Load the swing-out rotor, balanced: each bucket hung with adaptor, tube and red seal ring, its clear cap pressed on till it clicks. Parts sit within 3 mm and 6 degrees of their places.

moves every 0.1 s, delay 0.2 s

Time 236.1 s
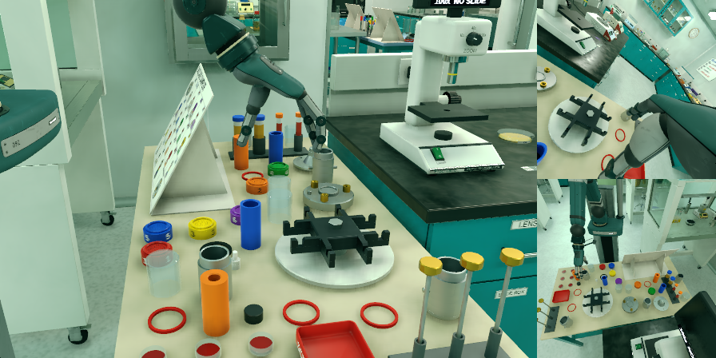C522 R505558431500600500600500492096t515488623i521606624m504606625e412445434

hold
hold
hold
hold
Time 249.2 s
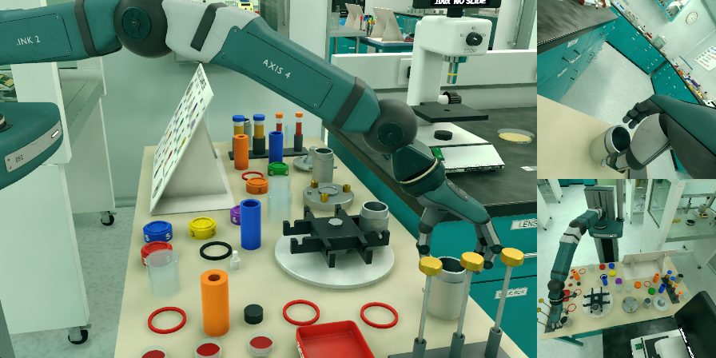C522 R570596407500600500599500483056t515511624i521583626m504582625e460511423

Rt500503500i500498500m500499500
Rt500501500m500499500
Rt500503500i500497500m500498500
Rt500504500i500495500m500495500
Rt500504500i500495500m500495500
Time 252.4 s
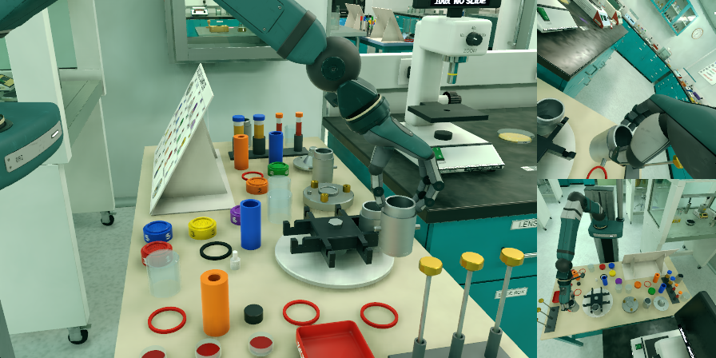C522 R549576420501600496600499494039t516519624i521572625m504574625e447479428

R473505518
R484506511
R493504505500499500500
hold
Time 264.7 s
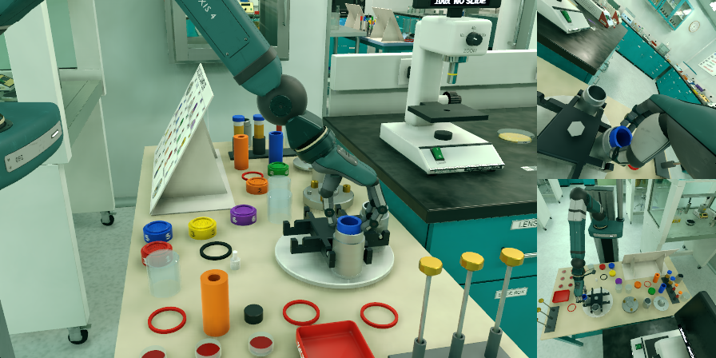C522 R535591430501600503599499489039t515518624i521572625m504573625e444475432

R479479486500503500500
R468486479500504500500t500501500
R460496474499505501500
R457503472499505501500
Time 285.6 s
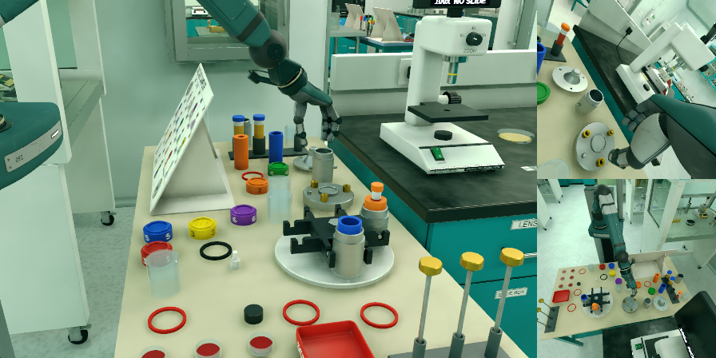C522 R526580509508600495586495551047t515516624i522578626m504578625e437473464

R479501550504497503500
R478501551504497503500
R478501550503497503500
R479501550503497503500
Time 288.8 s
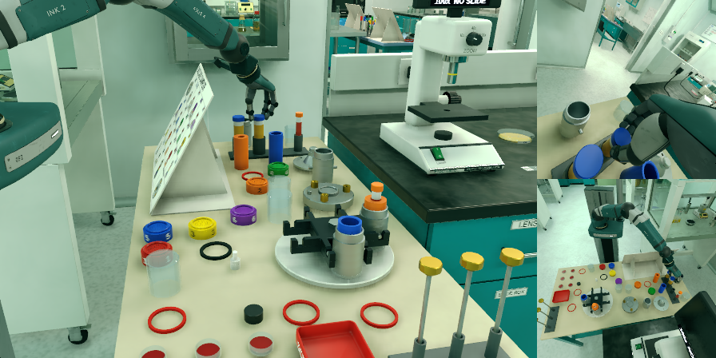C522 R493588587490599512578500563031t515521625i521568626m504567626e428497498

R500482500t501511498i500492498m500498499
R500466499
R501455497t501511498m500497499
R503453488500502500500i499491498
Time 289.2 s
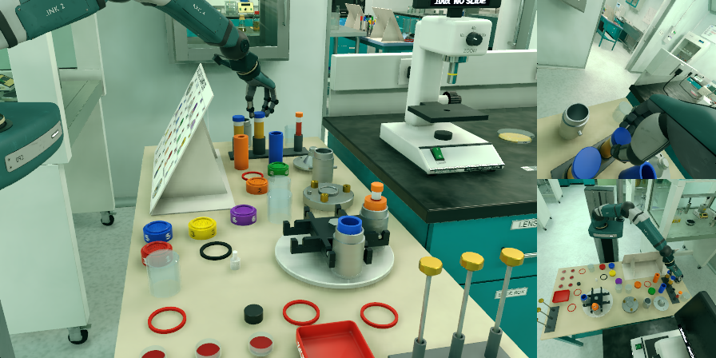C522 R493585587490599512578500563029t515523624i521567626m504568625e428496498

R506458478500503500500t501512498
R509466466500504500500t501513497m500497499
R511474457500506500500t501514497i500490497
R513485451500507501500
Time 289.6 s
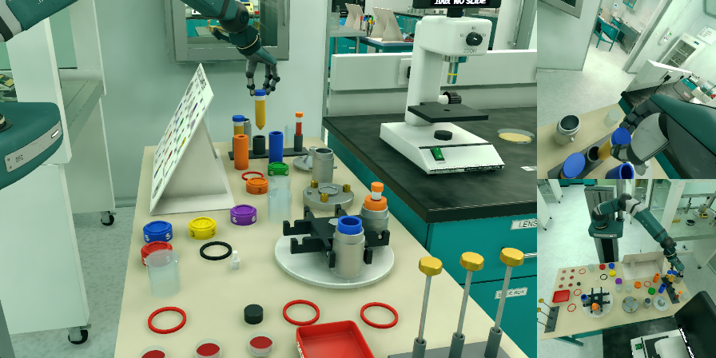C522 R495567582491599513579499561029t515523625i521567626m504567625e425484492

R514493448499507501500
R514497448499507500500
R514497447499508500500
R515497446500508500500
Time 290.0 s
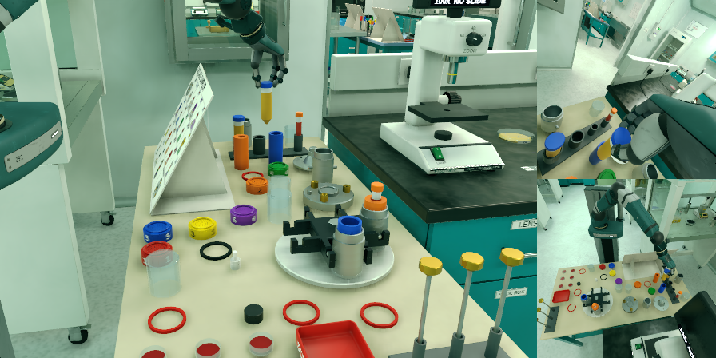C522 R499560563492599514584499553028t515524625i522567626m504567625e424472482

R515498446500509500500
R515498446499509500500
R515498446499509501500
R515498446499509500500
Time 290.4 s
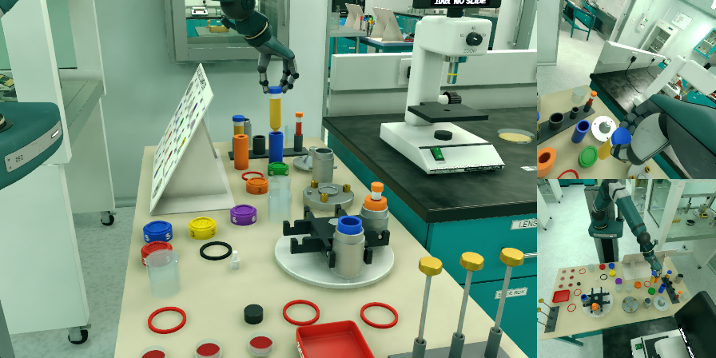C522 R506559539494599515591499542028t515524625i522567626m504567625e422463469

R515498445499509500500
R515498445499509500500
R515498446500510500500
R515498446500510500500
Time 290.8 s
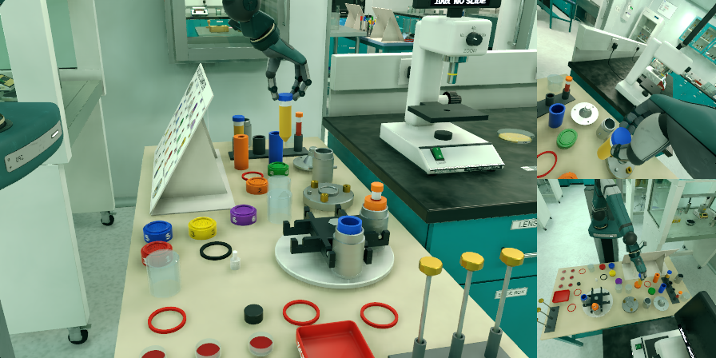C522 R511558520496599515595499531028t515524625i522567626m504567625e422460462

R514498445499510500500
R514498445499510500500
R515497445500510500500
R515497445500510500500
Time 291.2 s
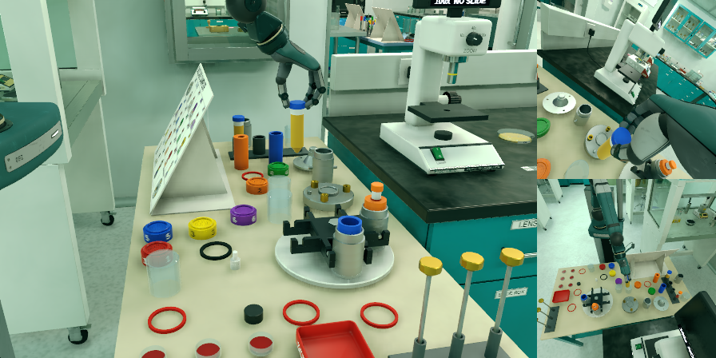C522 R516557499498599516598500517028t515524625i522567626m504567625e422457455

R515498445500511500500
R514498445500510500500
R514498445499510500500
R514497445499510500500
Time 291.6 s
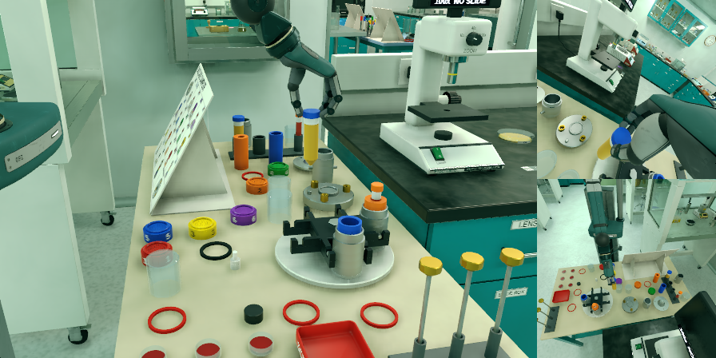C522 R522557477500599516600500502028t515524625i522567626m504567625e422456447

R514498444500510500500
R514498445500510500500
R514499445500510500500
R513502448500509500500
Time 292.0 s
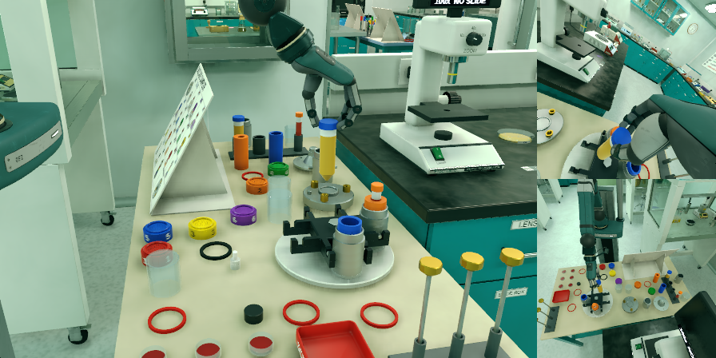C522 R528556455502599515599500488028t515524625i522567626m504567625e424457441

R511505453500508500500
R508508466500506500500
R505510479
R502507490499501500500
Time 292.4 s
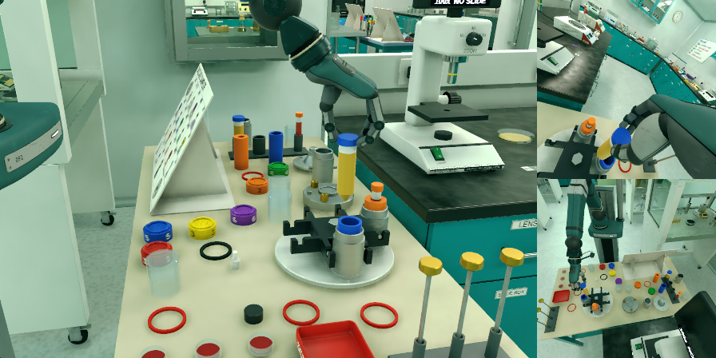C522 R534556435504599515597500475028t515524625i522567626m504567625e427459434

hold
R499500498
hold
hold
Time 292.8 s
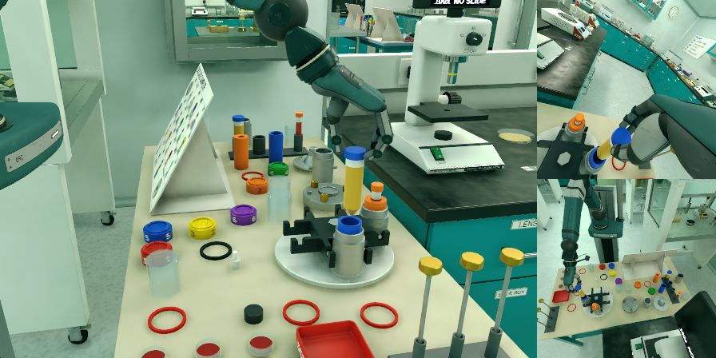C522 R535559429504599515596500472028t515524625i522567626m504567625e430461432

R500503500
R501507501499499501500
R501511501499499502500
R500513500
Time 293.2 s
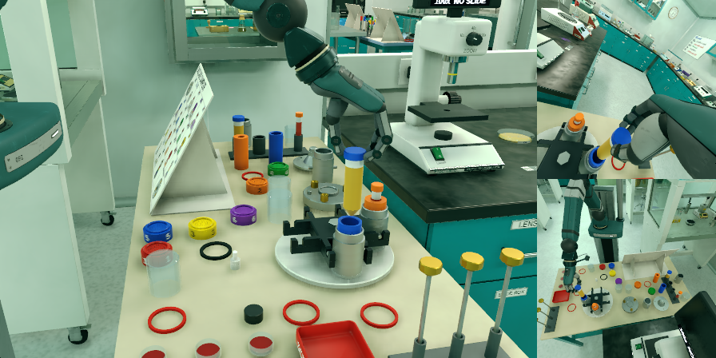C522 R535560429504599515596500472028t515524625i522567626m504567625e430461432

R500517500
R500521500
R500526500
R500529500
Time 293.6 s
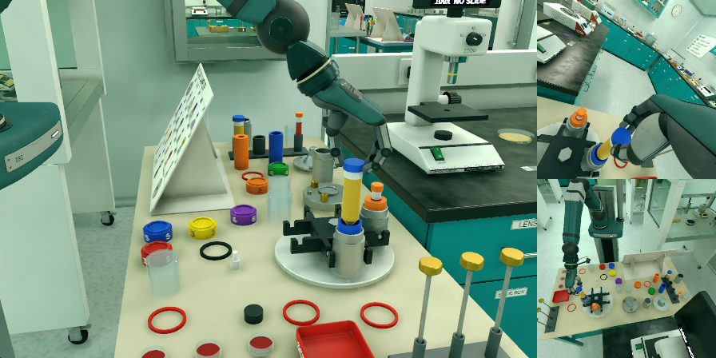C522 R535565429502599514596502473028t515524625i522567626m504567625e433463432

R500528500t502514497i498490497
R499526500
R499521500
R500515500
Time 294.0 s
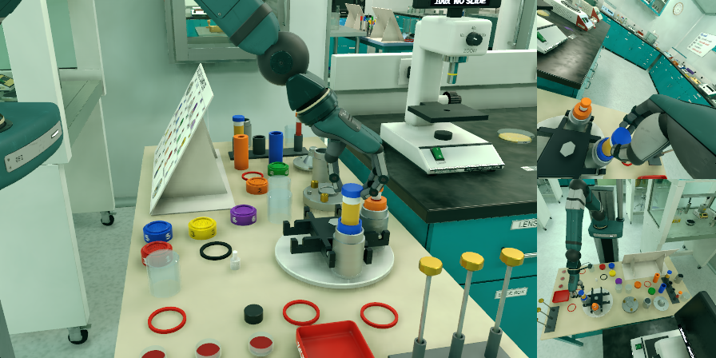C522 R535577429502599514596502473028t515524625i521567626m504567625e438468432

R500509500
R500505500
hold
hold
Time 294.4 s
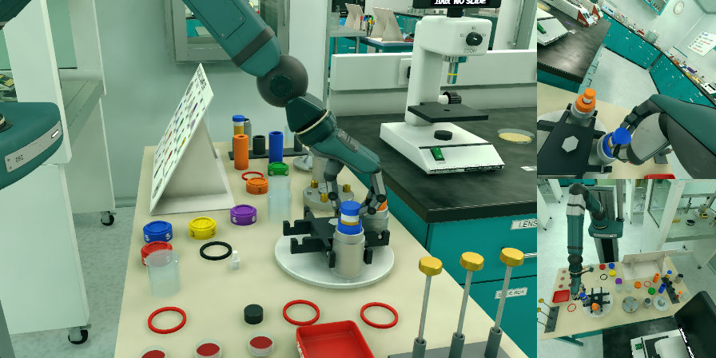C522 R535584429502599514596502473028t515524625i520567626m504567625e441471431

hold
Rt501507499i500495499m500498500
R500501500t499500500i500499500m500499500
Rt500498500i500502500m500502500
R500499499t500496500i500504500m500505500
R500493498t500491500i500511500m500511500
R501487495499500500500
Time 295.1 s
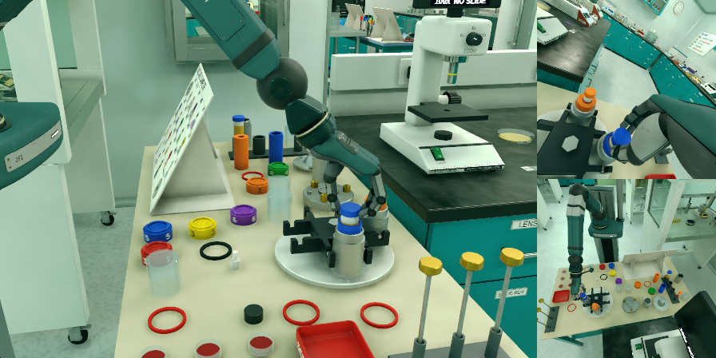C522 R535584429502599514596501473032t515522625i520569626m504568625e441472431

R505486486497499500500t500496500m500506500
R509491476496498500500i501501500
R511508470495498501500t500501500
R511526469495499501500t500496500i501504500m500505500
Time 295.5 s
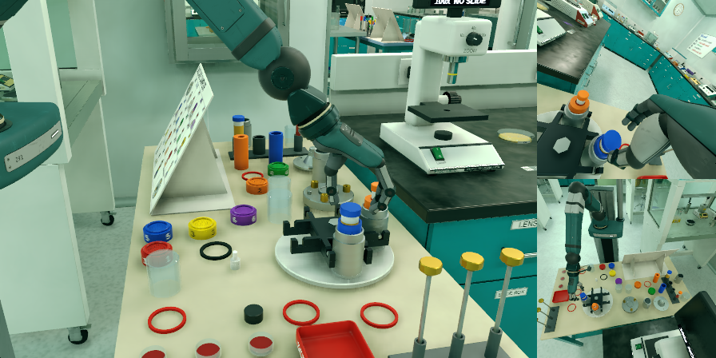C522 R537580423502599511597501474049t515515625i521579626m504578625e440471430

R510538471496499501500t500493500i500508500m500508500
R509542473496499500500
R508543474496498500500
R508541476496498500500
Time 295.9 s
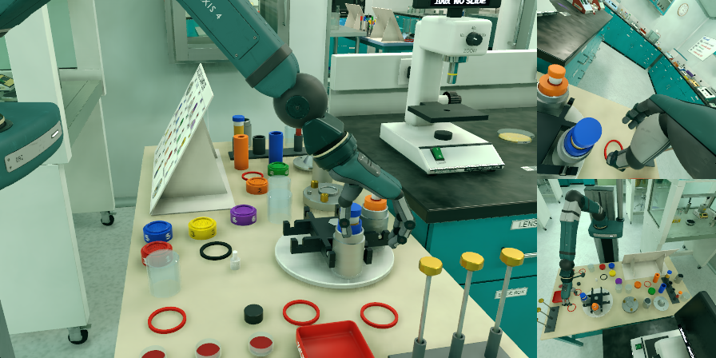C522 R541591413500600505597501476058t515510625i521584626m504584625e445478425

R507532481497499500500
R504521487498499499500
R501510493
hold
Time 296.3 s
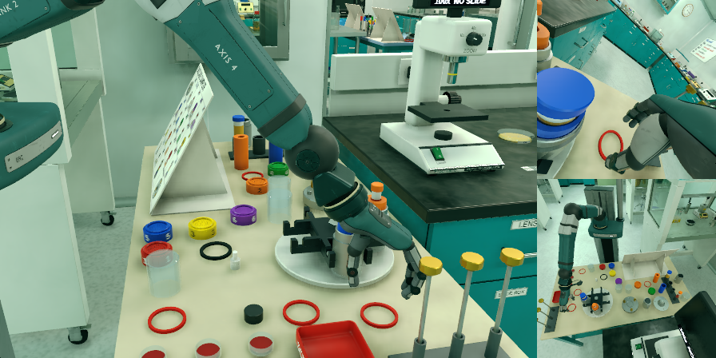C522 R544606404500600501597501478063t515508625i521586626m504586625e452491421

R500500499500500500500
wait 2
R500505501
R500510501
R501513501
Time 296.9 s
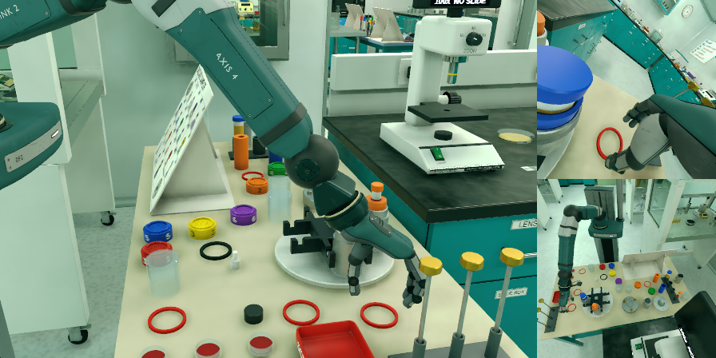C522 R544607403500600500598500478063t515508625i521586626m504586625e453493420

R501513500t500504500i500497500m500495500
R500511500
R499510500t500504500m500495500
R500507500t500503500i500496500m500495500
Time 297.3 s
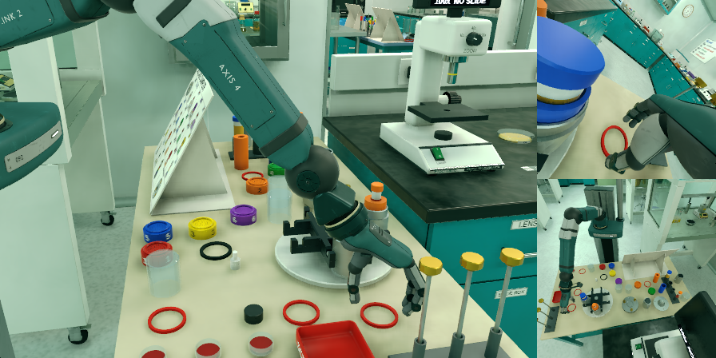C522 R544612403500600500598500478062t515509625i521586626m504585625e455497419

R500504500t500503500m500495500
Rt500503500i500496500m500495500
Rt500504500i500495500m501500500
Rt500499500i500494500m500501500
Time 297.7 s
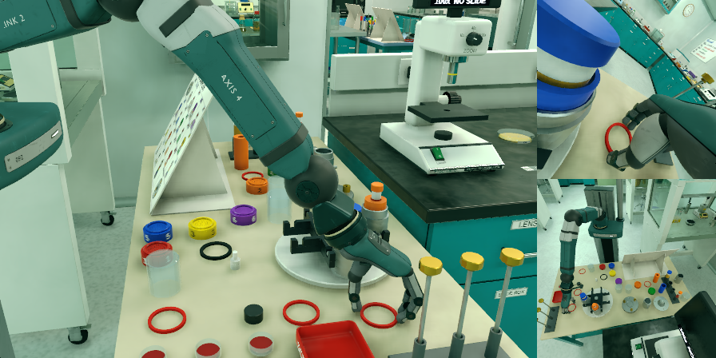C522 R544615403500600500598500478052t515513625i521581626m504579625e456499419

Ri500494500
R500500500t500503499i500498499m500497499
Rt500508499i500497499m500496499
R500499500
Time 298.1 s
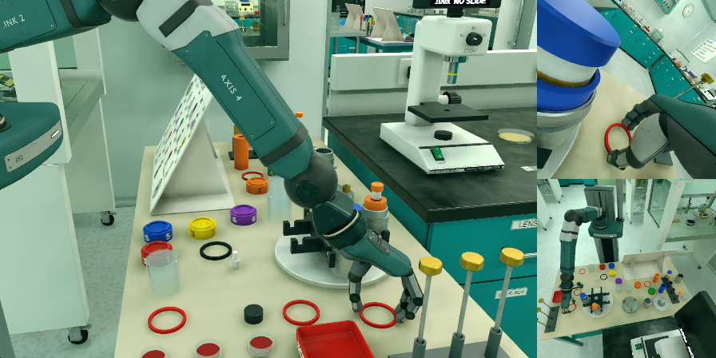C522 R544615403500600500598500478049t515513625i521576626m504578625e456499419

Rt500508499i500496499m500497500
Rt500507499i500495499m500497500
R500499500t500507499i500495500m500496500
hold
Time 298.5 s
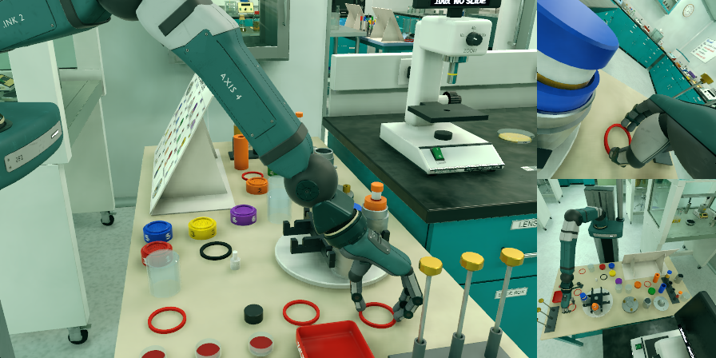C522 R544615403500600500598500478040t515519624i521574625m504575625e455499419

hold
Rt501507499
hold
R500498500
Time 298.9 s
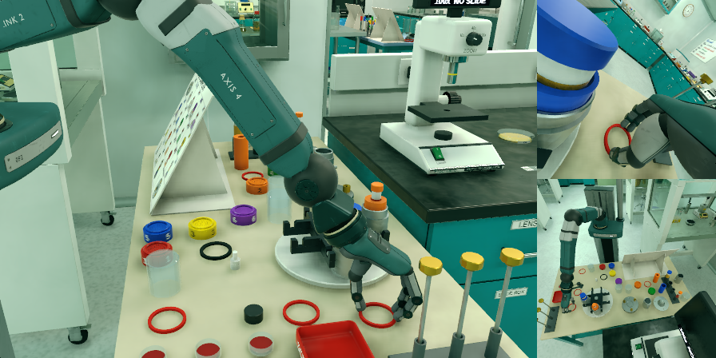C522 R544615403500600500598500478039t515519624i521572625m504575625e455498419

R500492501
R501482504500499500500
R502468510500498500500
R502458516500497500500
R503452521500496500500
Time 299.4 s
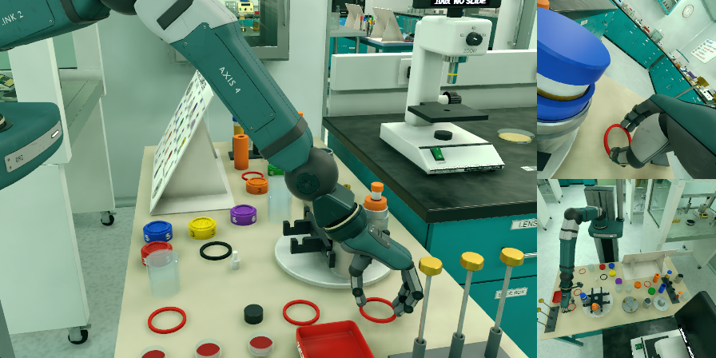C522 R544611404500600500598500478039t515519624i521572625m504575625e454496420

R503451525500496501500
R503451527500496501500
R503453528500495500500
R505461534500494500500
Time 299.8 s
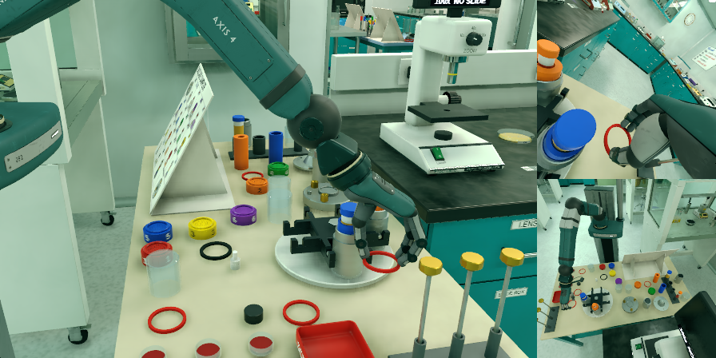C522 R545592412500600500599500483039t515519624i521572625m504575625e449484425

R506472541500493500500
R507484548500492500500
R507493553500492501500
R507500553501492501500
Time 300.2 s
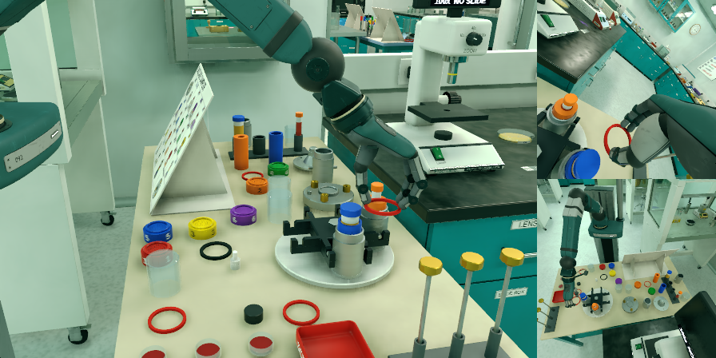C522 R547576425501600499600499492039t515519624i521572625m504575625e444475431

R507504549500492500500
R504507535500494500500
R502508520
R501506508
